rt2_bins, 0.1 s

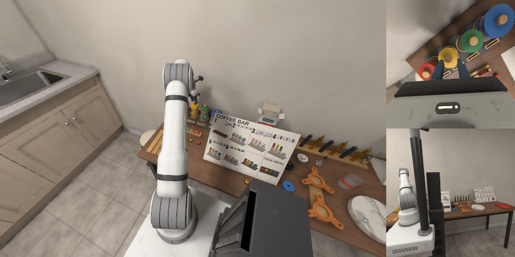R 283 -673 171, -12 -23 -97, -87 49 -1, 32. Base. Head -66 47. Camera -44 77 757, 28 -62 -73, -91 -41 0

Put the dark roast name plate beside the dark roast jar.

0 122 142 131 129 128 132 181 128 128 128 128 128
